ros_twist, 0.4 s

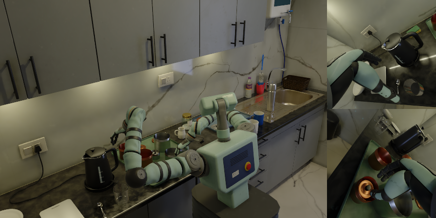R 367 23 88, 2 5 -100, 31 95 5, 31, tips 12 18 104, 18 61 105, 4 62 106. L 346 430 349, 0 0 -100, -87 -50 0, 81, tips 13 10 103, 18 -89 104, 3 -90 105. Base. Camera -784 1012 1060, 74 -55 -39, -62 -79 -5

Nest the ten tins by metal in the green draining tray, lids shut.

right_twist: {linear: {x: 0.106, y: -0.020, z: 0.088}, angular: {x: -0.01, y: 0.01, z: -0.31}}
right_gripper: {position: 0.031}
right_thumb: {thumb_x: 0.000, thumb_y: 0.000, thumb_z: 0.000}
right_index: {index_x: 0.000, index_y: 0.000, index_z: 0.000}
right_middle: {middle_x: 0.000, middle_y: 0.000, middle_z: 0.000}
left_twist: {linear: {x: 0.000, y: 0.000, z: 0.000}, angular: {x: 0.00, y: 0.00, z: 0.00}}
left_gripper: {position: 0.081}
left_thumb: {thumb_x: 0.000, thumb_y: 0.000, thumb_z: 0.000}
left_index: {index_x: 0.000, index_y: 0.000, index_z: 0.000}
left_middle: {middle_x: 0.000, middle_y: 0.000, middle_z: 0.000}
cmd_vel: {linear: {x: 0.000, y: 0.000}, angular: {z: 0.000}}
